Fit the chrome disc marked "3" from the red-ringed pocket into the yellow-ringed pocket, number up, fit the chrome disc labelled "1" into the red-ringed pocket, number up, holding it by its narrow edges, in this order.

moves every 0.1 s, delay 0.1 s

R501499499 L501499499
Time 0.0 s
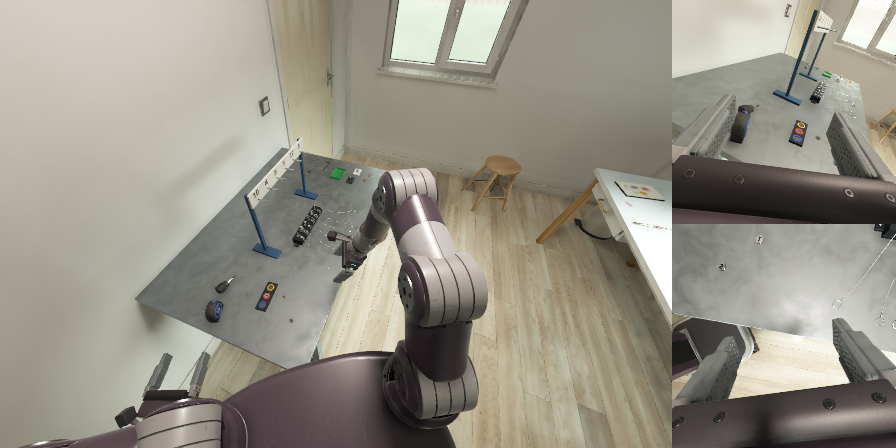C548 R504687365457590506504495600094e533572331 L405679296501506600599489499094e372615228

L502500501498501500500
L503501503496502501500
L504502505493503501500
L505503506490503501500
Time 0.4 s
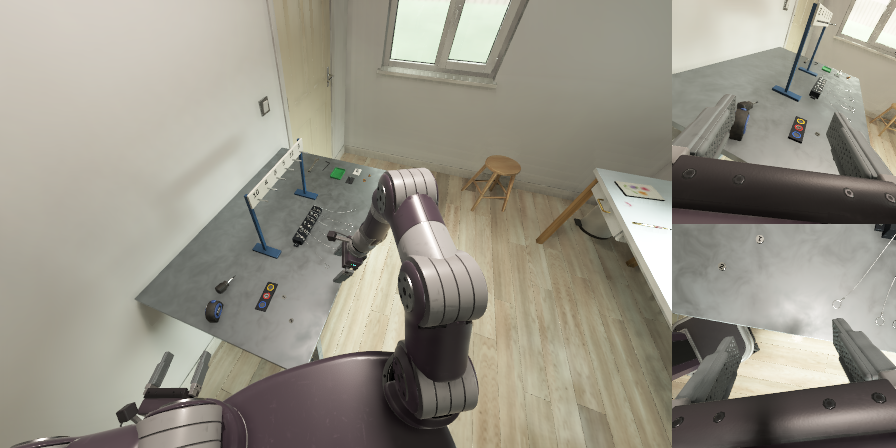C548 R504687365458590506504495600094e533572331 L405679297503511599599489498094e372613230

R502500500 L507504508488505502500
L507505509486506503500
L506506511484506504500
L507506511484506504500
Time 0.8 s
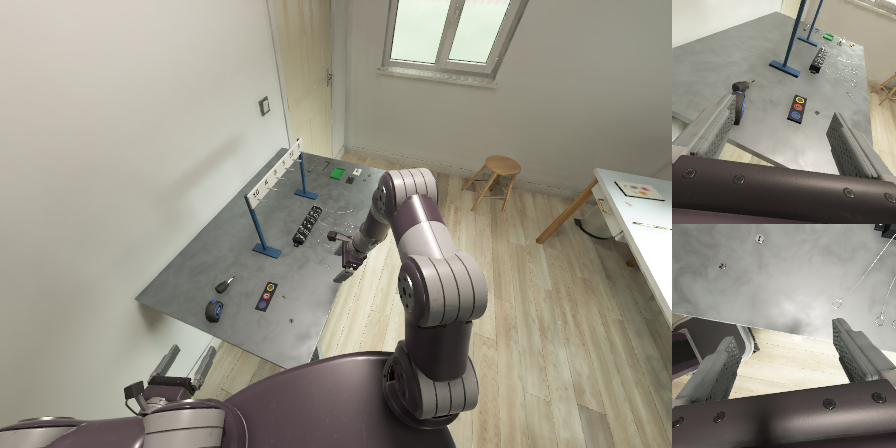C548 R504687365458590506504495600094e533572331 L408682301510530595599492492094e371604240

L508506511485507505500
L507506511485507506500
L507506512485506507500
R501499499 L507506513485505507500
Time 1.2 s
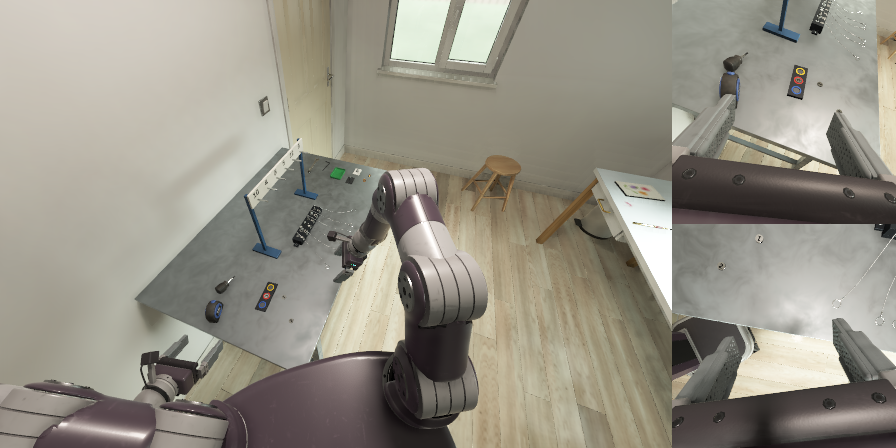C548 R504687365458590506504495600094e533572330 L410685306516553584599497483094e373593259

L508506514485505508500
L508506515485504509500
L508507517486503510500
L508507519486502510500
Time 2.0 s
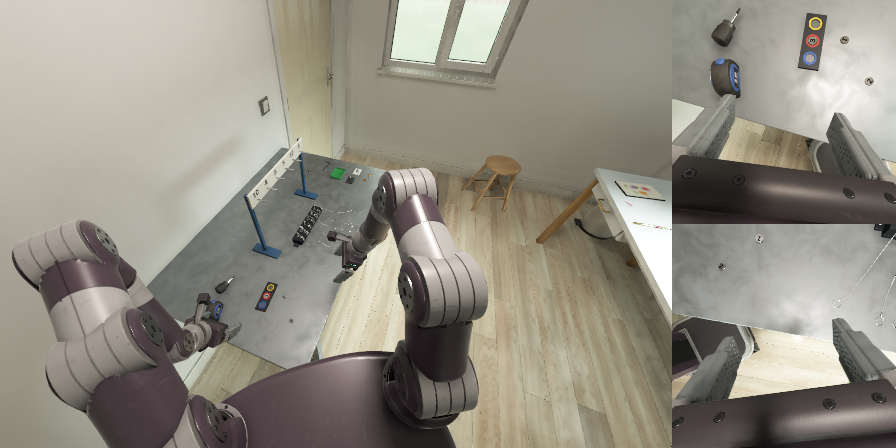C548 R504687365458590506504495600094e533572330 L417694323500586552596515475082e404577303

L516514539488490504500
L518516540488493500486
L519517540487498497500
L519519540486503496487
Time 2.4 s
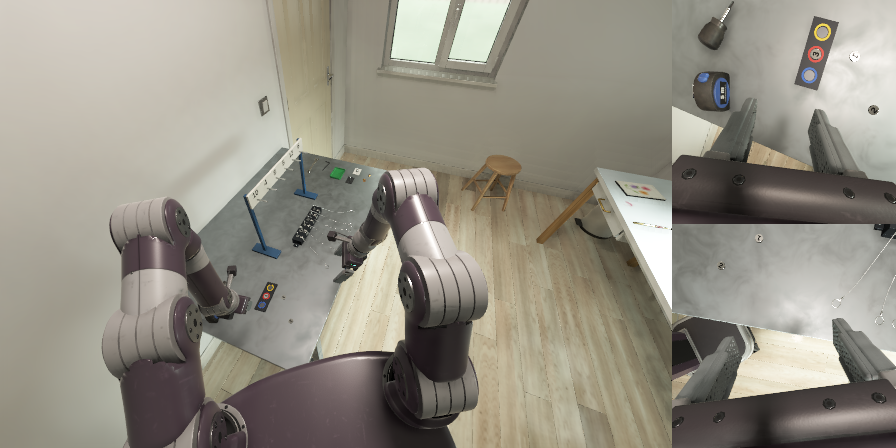C548 R504687364457590506504495600094e532572330 L423701340491594534597515483054e428576316

L518521538486505496500
L516523535486505496487
L513524528487504497500
L509524521489502498500
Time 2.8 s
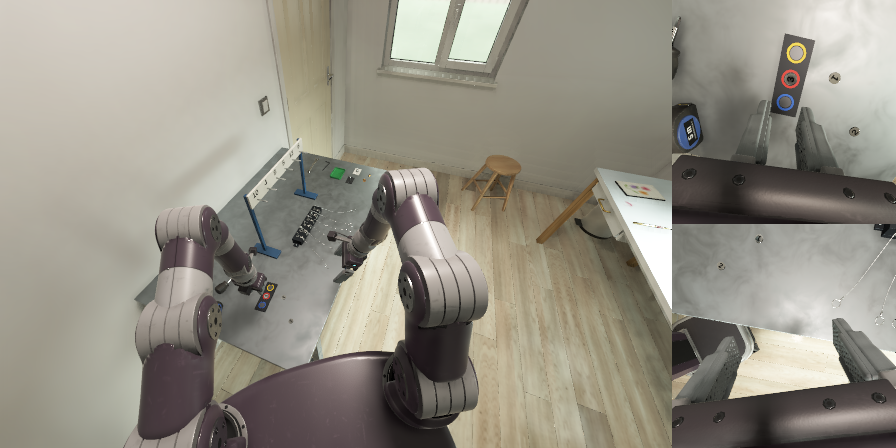C548 R504687364458590506504495600094e532572330 L431711357498599513597505475028e436587323

L505521512492501499500
L502518504495501499500
L501511500497500499500
L500504499
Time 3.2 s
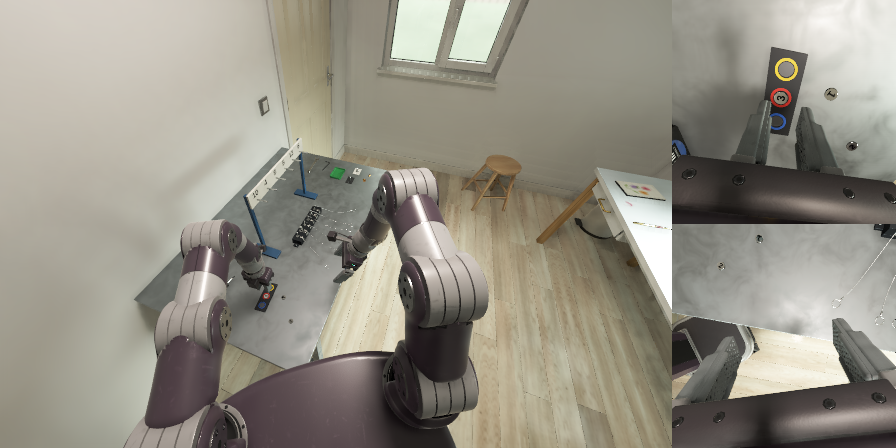C549 R504687364457590506504495600094e532572329 L434720361500600500596500473028e438601326

hold
hold
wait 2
L499499498
L499498498
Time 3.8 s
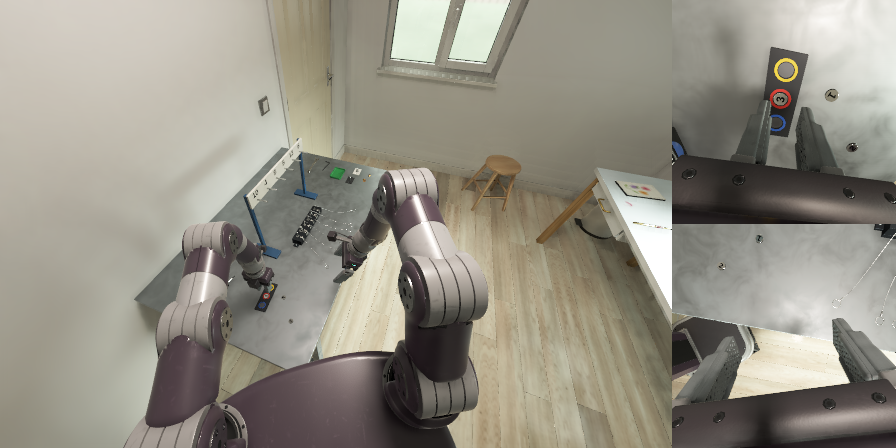C549 R504687364457590506504495600094e532572330 L434721362500600500596500474028e438602327

hold
hold
L500501499
L499506498
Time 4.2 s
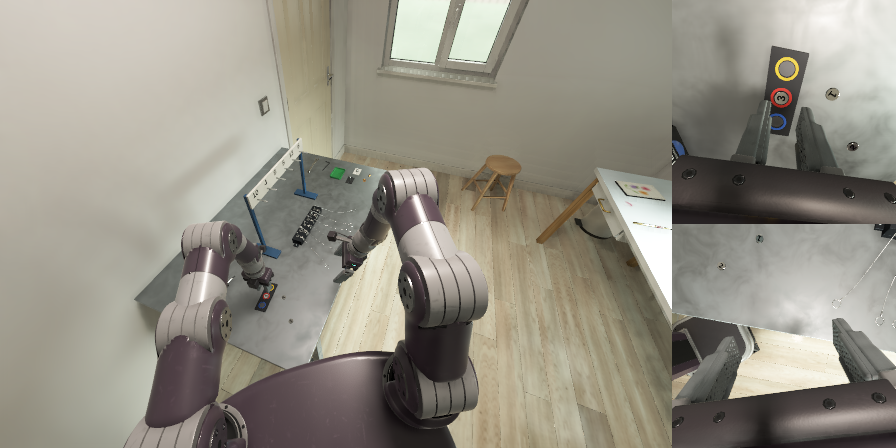C548 R504687364457590506504495600094e532572330 L433721361500600500596500474028e438602327

L498512497
L497518496500500501500
L497520496
L497518497
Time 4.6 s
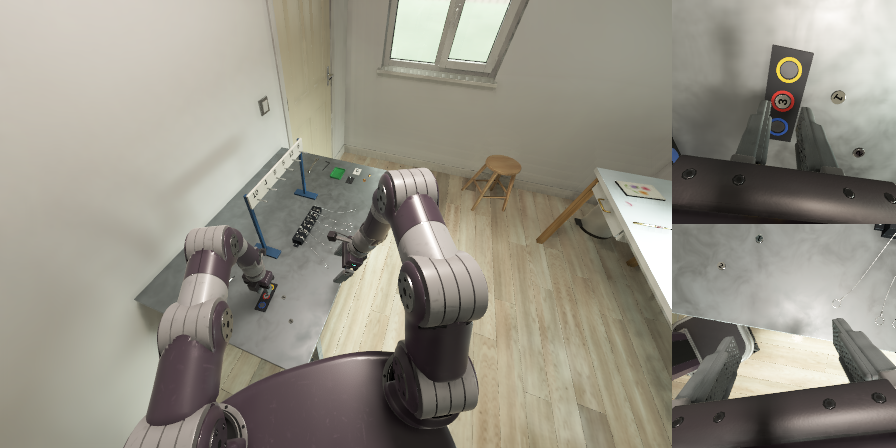C548 R504687364457590506504495600094e532572330 L433725361500600500596500473028e438607327

L498515498
L499511498
L499507498
L499505499
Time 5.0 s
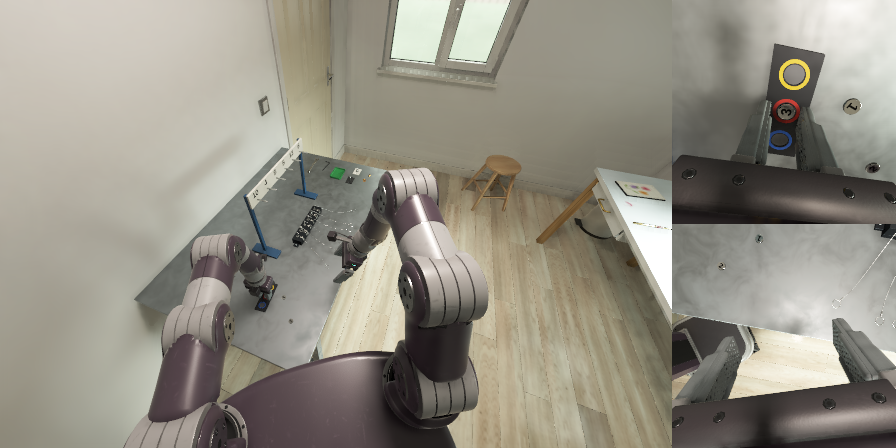C549 R504687364457590506504495600094e532572329 L432733360499600499596501473028e437614327

L500505499
hold
hold
hold
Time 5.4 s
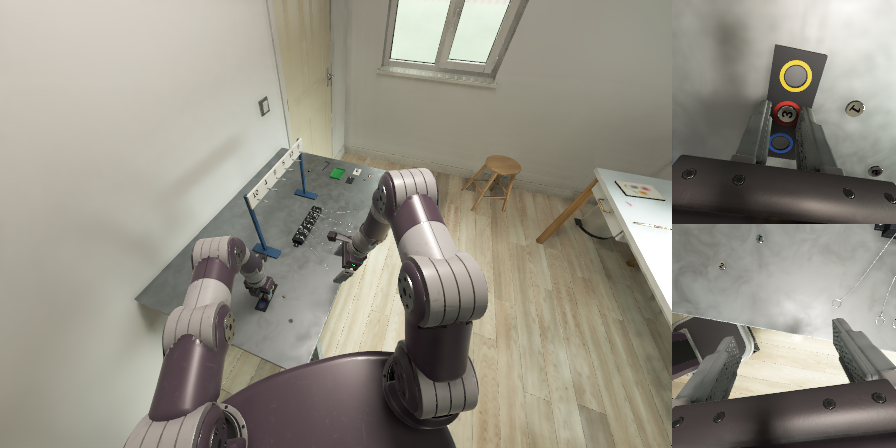C548 R504687365457590506504495600094e532572330 L431734361499600500596501473028e437615328

L500505499500500501485
hold
hold
hold
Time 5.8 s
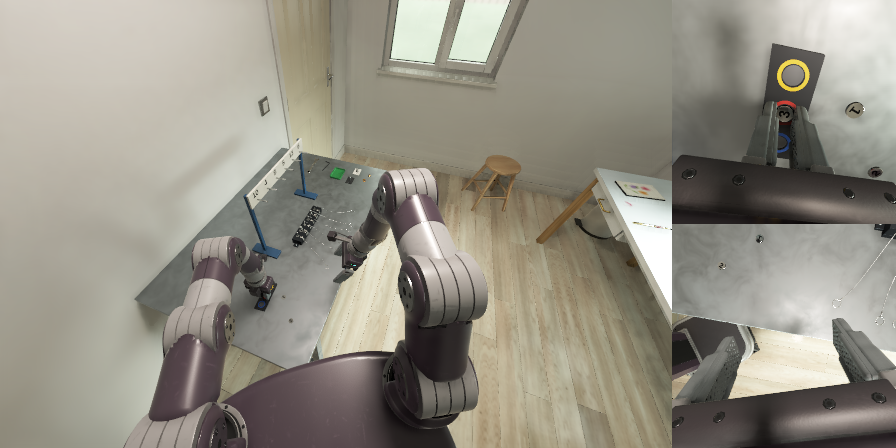C548 R504687365457590506504495600094e532572330 L431734361499600500596501473017e437615328

L500503497500500500495
L500500497
L500498497
L501496498
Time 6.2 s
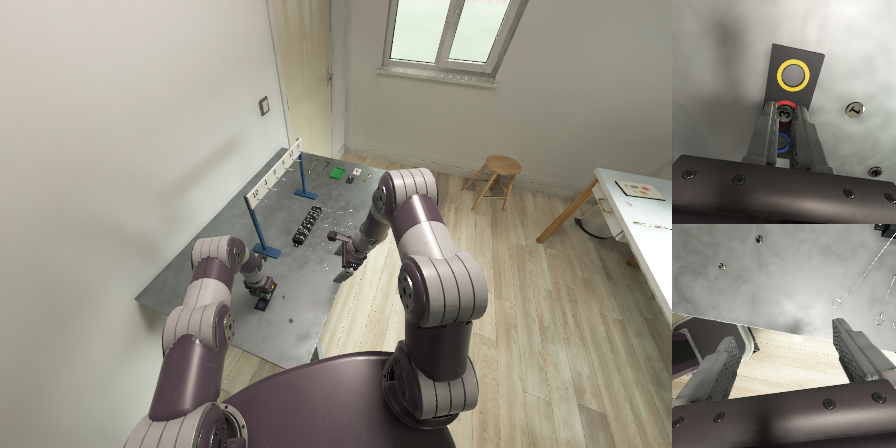C548 R504687365457590506504495600094e532572330 L431734360499600500596500474017e437615327

L501495498
hold
hold
hold
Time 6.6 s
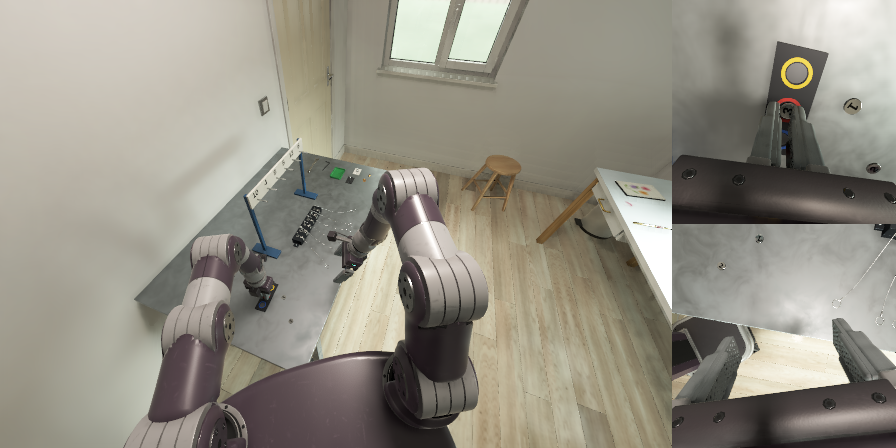C548 R504687364457590506504495600094e532572330 L432733360499600500596501473012e437613327

hold
L502499499500500499516
L505499499500500498500
hold
L501500499
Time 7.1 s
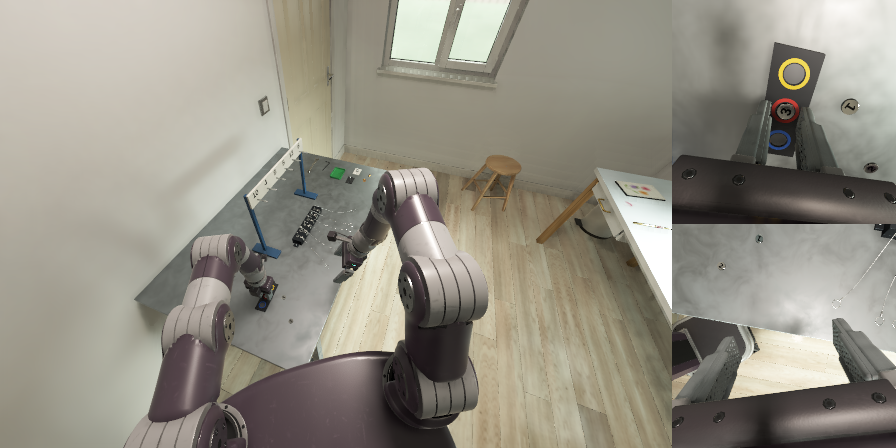C549 R504687364457590506504495600094e532572330 L433733360501600499596499473028e437613327

L500502499
L500503499
L500504499
L500504499
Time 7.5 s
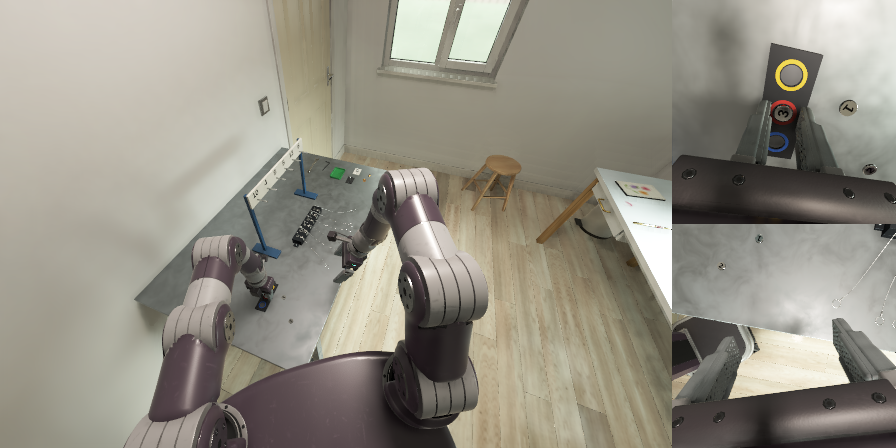C549 R504687364457590506504495600094e532572330 L433734360501600499596499473028e437614327

L500505499
hold
hold
L500504499500500499485
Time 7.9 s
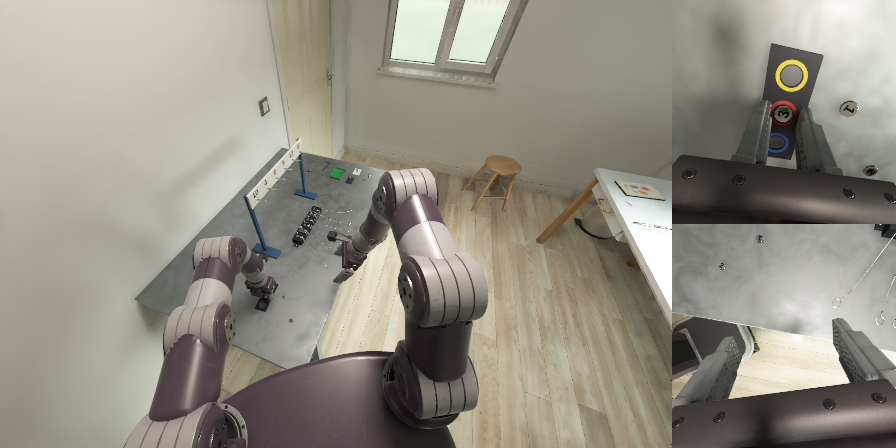C548 R504687365457590506504495600094e532572331 L433734361500600499596500473028e437615328

hold
L500505497
hold
L500504497
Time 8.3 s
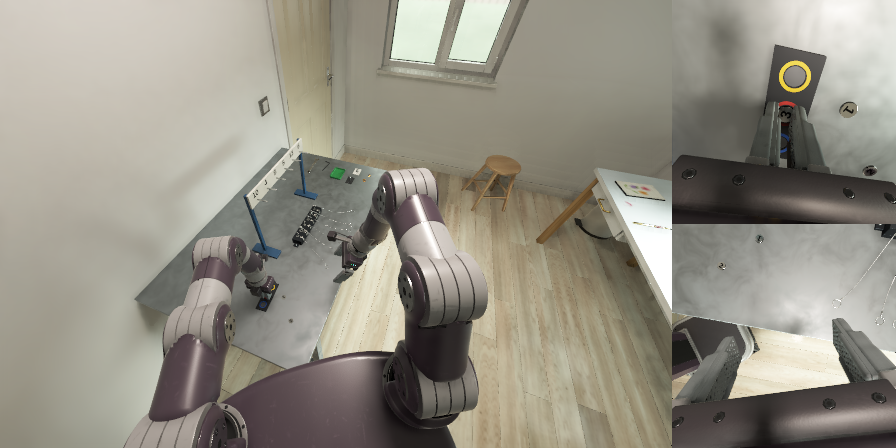C548 R504687365457590506504495600094e532572330 L433734361501600500596499473013e437615328

L500501497500500501500
L500498497
L500496497
hold
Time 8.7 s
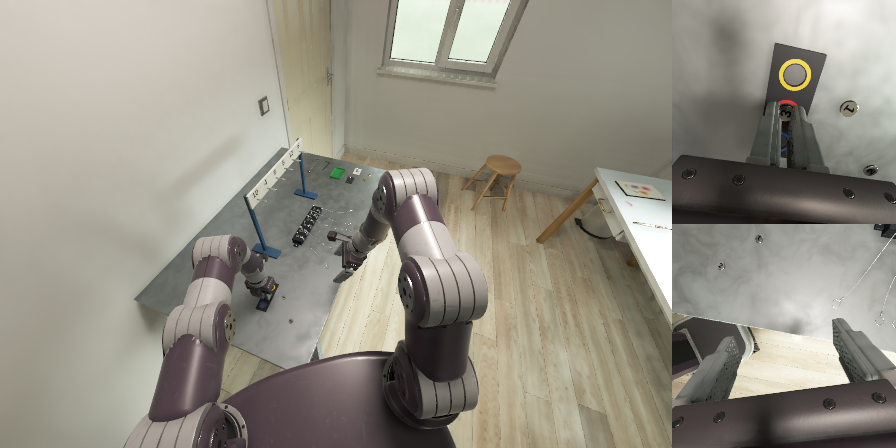C549 R504687364457590506504495600094e532572329 L433734360500600500596500473013e437614327

L501497499
hold
hold
hold
L499500500500500501515
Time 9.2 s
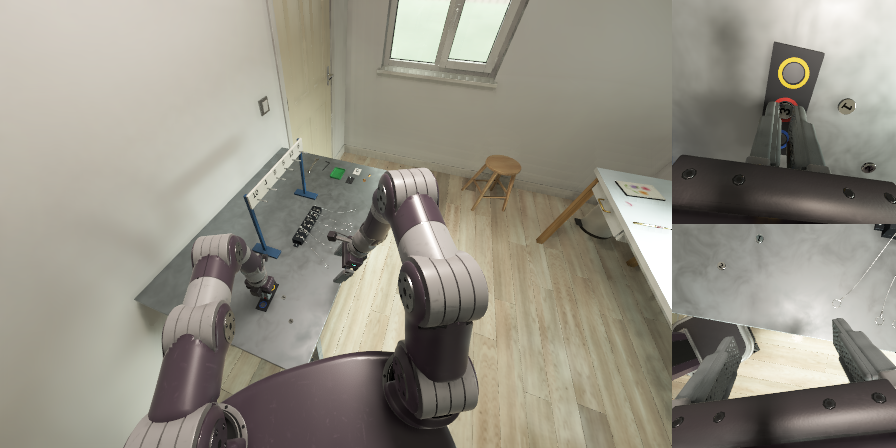C548 R504687364457590506504495600094e532572330 L433733360500600500596500473013e438613327

L498500500
hold
L500500499
L500502499
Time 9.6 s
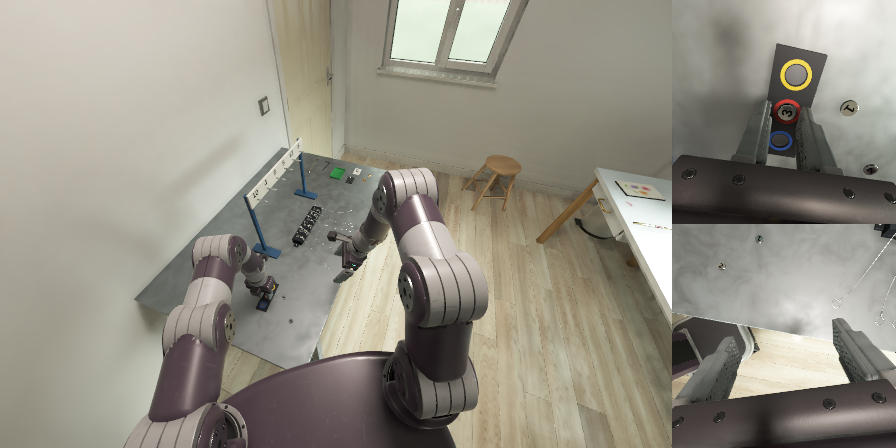C549 R504687364457590506504495600094e532572330 L433733360499600500596501473028e438614327

L500503499
L500503499
L500504499
hold
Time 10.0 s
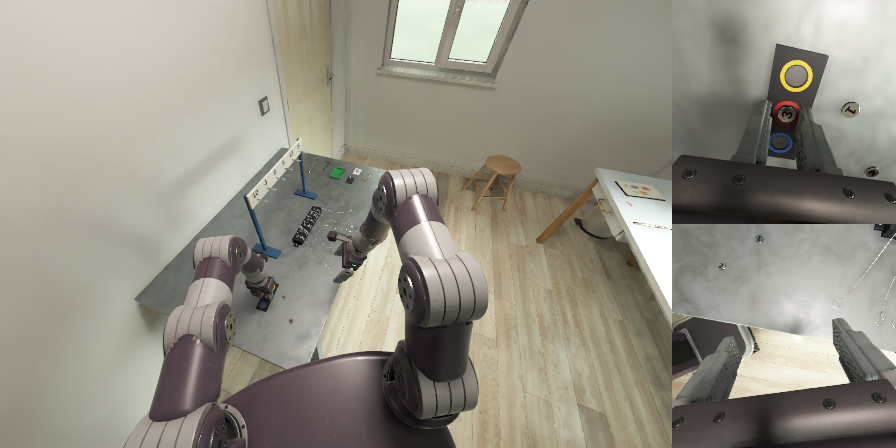C548 R504687364457590506504495600094e532572330 L433734360499600500596501473028e438615327

L500505499
hold
L500505499500500501500
hold
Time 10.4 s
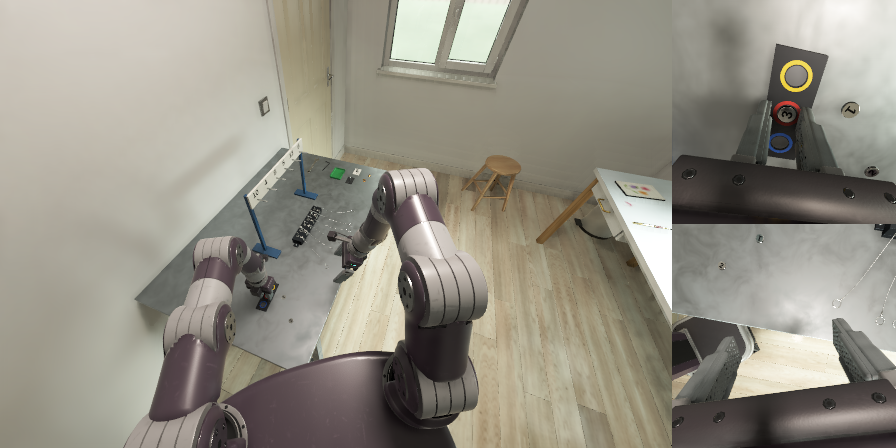C548 R504687365457590506504495600094e532572330 L432734361500600499596500473028e437615328

hold
L500505499500500501485
hold
hold
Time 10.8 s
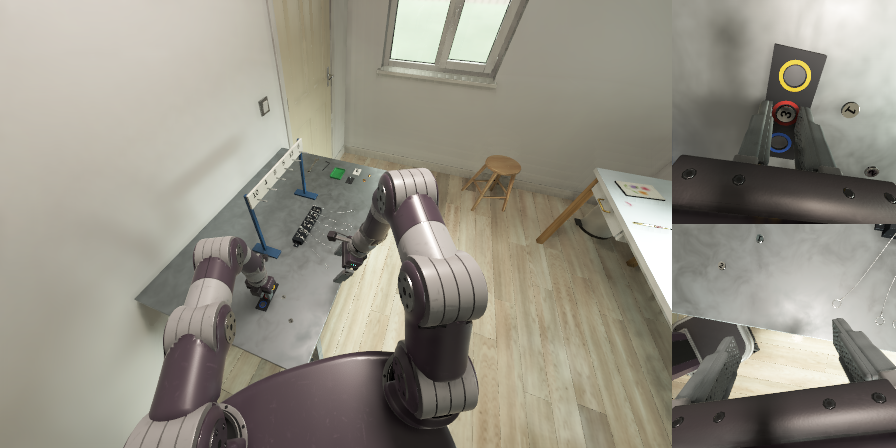C548 R504687365457590506504495600094e532572331 L432734361499600500596501473017e437615328

hold
L500504498500500500495
L500502498
L500499498
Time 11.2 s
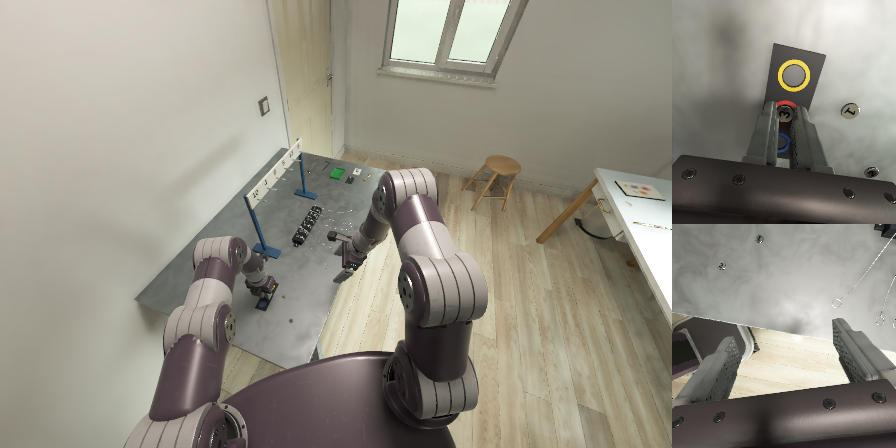C548 R504687365457590506504495600094e532572330 L432734361500600499596500473017e437615328

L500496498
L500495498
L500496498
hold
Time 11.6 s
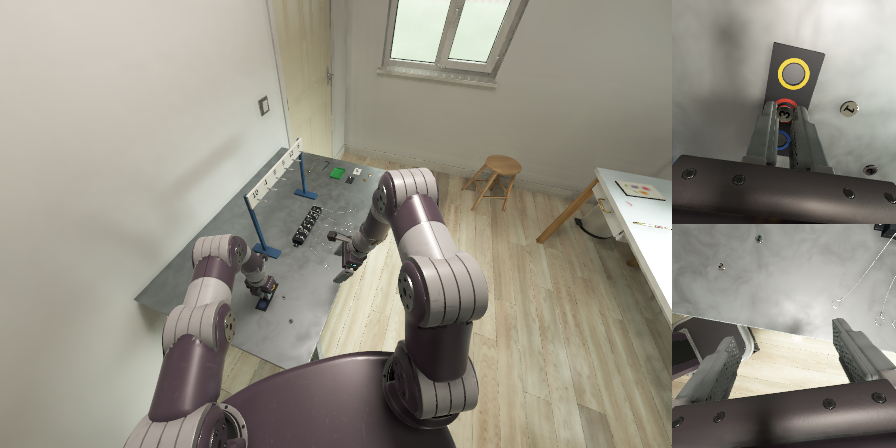C549 R504687364457590506504495600094e532572329 L433733360499600499596501473017e438614327

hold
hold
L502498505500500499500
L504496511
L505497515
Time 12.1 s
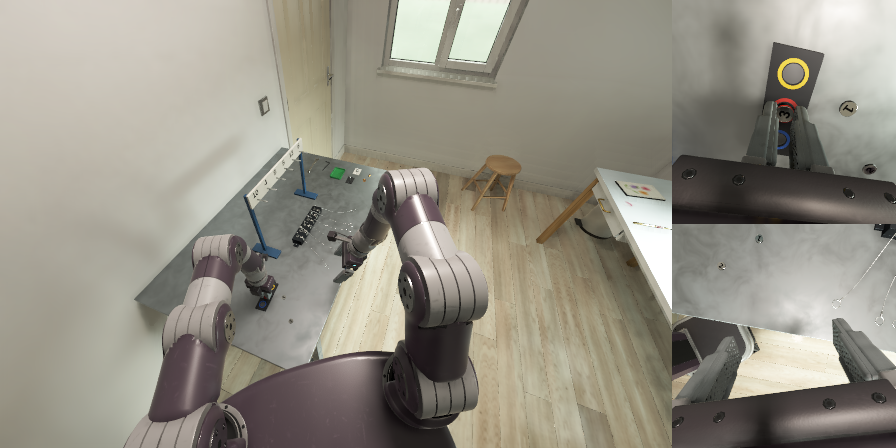C549 R504687364457590506504495600094e532572330 L433733361500600499596500473017e438614327

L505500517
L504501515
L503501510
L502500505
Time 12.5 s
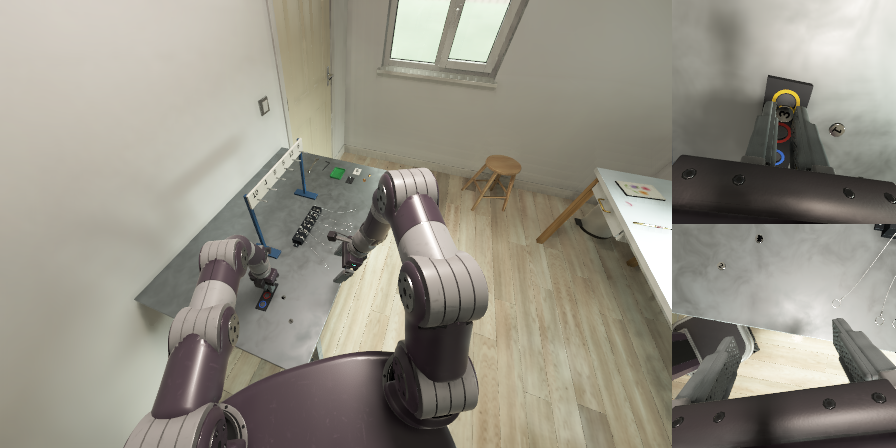C549 R504687364457590506504495600094e532572329 L435733368500600499596500473018e440618327

hold
hold
hold
L499501499
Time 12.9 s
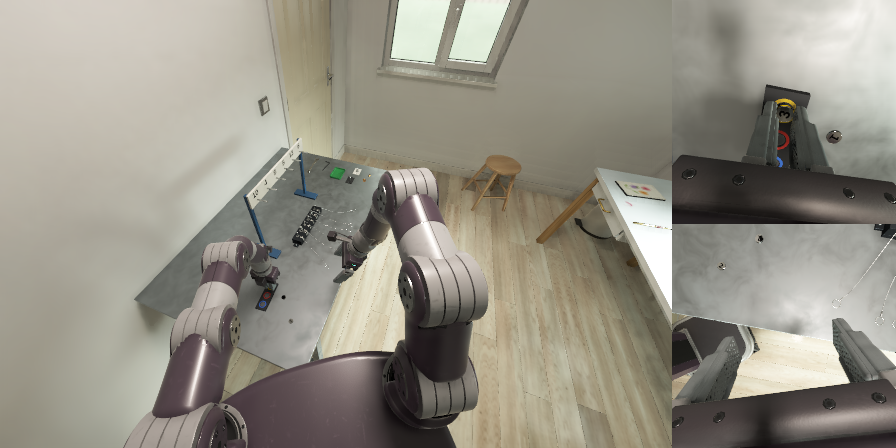C548 R504687364457590506504495600094e532572330 L435733370500600499596500473017e440620327

hold
L500501499
L500501499
L500501498
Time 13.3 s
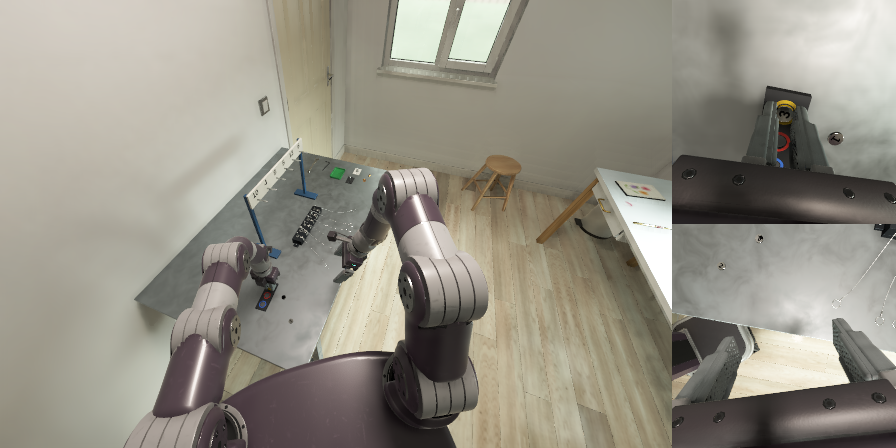C549 R504687364457590506504495600094e532572329 L435734370500600499596500473017e440620327

L500501498
L500500499
hold
hold
L500500499500500500510
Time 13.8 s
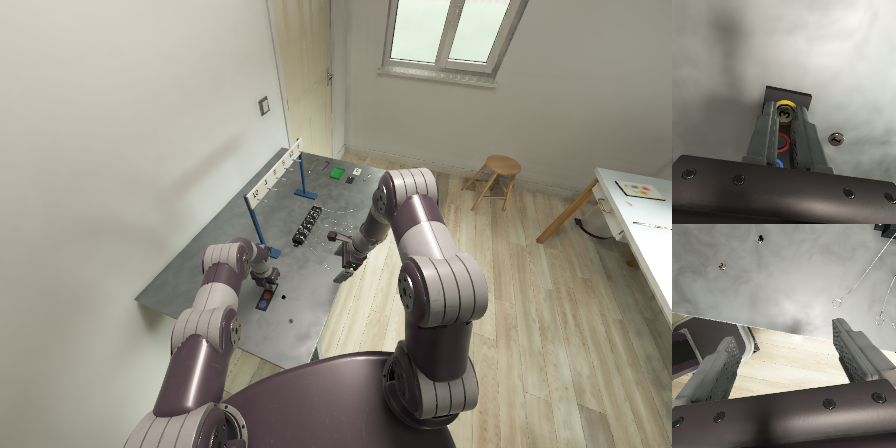C548 R504687364457590506504495600094e532572330 L435734370500600499596500473017e440621327

L500500499500500500506
hold
hold
L501497498
